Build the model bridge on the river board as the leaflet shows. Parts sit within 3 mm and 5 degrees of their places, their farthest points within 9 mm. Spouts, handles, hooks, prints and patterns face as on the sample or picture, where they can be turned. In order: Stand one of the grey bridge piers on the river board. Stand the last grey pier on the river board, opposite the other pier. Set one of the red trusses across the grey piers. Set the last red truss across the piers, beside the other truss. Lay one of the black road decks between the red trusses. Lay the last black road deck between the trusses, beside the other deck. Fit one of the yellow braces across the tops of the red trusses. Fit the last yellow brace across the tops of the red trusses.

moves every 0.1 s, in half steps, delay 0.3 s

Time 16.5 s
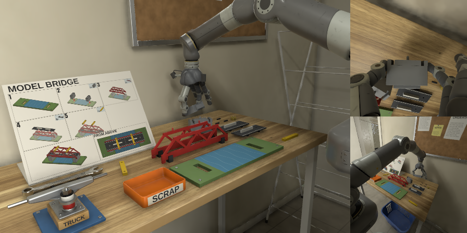C515 R514570548498600504556498583087t500441676i530611667m500551678r470612667e574477470

Rt500511500i500499500m500483498r500506495
Rt500519499i500495504m500471495r500504497
R500498500t500524498i500492505m500464493r500497502
Rt500524498i500492505r500492506
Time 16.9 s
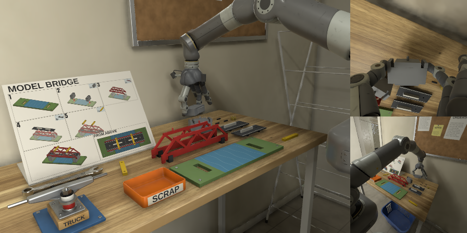C515 R514570548498600504556498583087t500441676i530617664m500551678r470613667e574477470

Rt500525497i500492505r500492506
Ri500492505r500492505
R500500500498498498500t500522498i500492505m500468494r500494504
R504500498498488496500t500515499i500492505m500477496
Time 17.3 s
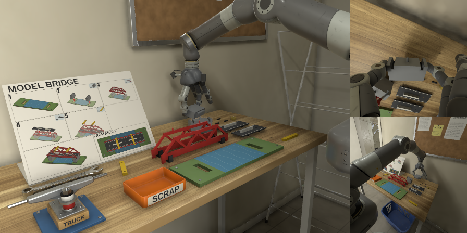C515 R514570548498600504556498583084t500442676i530610668m500549678r470615665e574477470

R506500495495476492500t500511500i500493503m500482498r500494503
R508498495495468490500t500509500i500496502m500486499r500496502
R509500493495466488500t500507500m500489499r500497502
R509500493495464486500t500505500i500499500m500491499r500497501
